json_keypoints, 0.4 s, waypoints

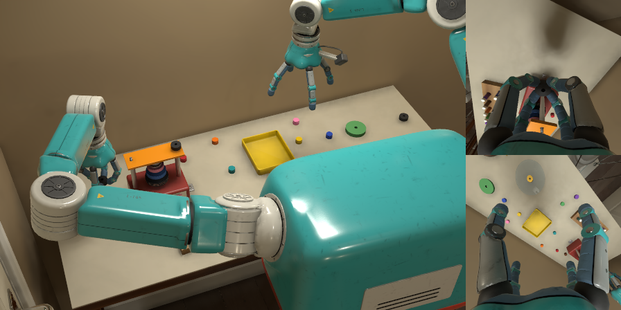R 419 12 305, 0 0 -100, 0 100 0, 126, tips 0 -73 123, 72 0 123, 0 72 123, -72 0 123. L 410 499 143, 0 -1 -100, 36 93 -1, 19, tips 0 16 122, 16 0 122, 0 -16 122, -16 0 122. Base. Camera -634 479 1230, 68 -19 -71, -28 -96 0
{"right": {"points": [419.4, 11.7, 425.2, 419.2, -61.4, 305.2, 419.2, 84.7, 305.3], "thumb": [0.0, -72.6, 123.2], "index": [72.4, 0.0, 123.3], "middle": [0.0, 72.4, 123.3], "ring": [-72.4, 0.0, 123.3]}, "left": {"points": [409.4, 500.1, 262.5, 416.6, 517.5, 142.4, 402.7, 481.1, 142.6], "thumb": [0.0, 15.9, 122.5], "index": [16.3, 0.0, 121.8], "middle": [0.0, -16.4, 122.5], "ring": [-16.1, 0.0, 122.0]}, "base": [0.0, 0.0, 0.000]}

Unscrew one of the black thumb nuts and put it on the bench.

{"right": {"points": [419.3, 11.8, 425.3, 419.1, -61.3, 305.3, 419.2, 84.8, 305.3]}, "left": {"points": [399.9, 523.8, 175.7, 411.7, 525.6, 55.7, 388.3, 519.1, 55.8], "thumb": [0.0, 1.6, 114.9], "index": [-3.7, 0.0, 110.5], "middle": [0.0, 5.0, 110.2], "ring": [3.9, 0.0, 110.8]}, "base": [0.1, 0.0, 0.000]}
